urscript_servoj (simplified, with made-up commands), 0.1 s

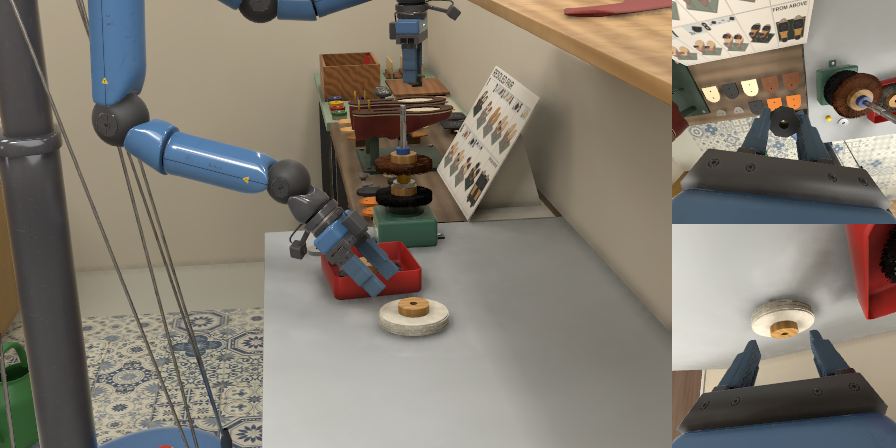R joints 35 -13 92 0 -34 0, 424 -456 75, 58 -41 -71, 58 82 0, 70. L joints -13 49 56 0 -106 160, 679 77 308, 0 0 -100, -54 -84 0, 38. Torso joints 826. Base. Camera -56 -1913 682, 25 91 -32, 96 -28 -4
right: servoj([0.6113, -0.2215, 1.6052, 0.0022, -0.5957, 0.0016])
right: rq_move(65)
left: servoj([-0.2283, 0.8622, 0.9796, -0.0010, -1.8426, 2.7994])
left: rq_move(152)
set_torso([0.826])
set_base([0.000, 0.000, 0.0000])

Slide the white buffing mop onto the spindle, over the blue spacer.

right: servoj([0.6127, -0.1974, 1.5696, 0.0042, -0.5842, -0.0011])
left: servoj([-0.2285, 0.8636, 0.9770, -0.0011, -1.8417, 2.7997])
left: rq_move(178)
set_base([0.000, 0.000, 0.0003])
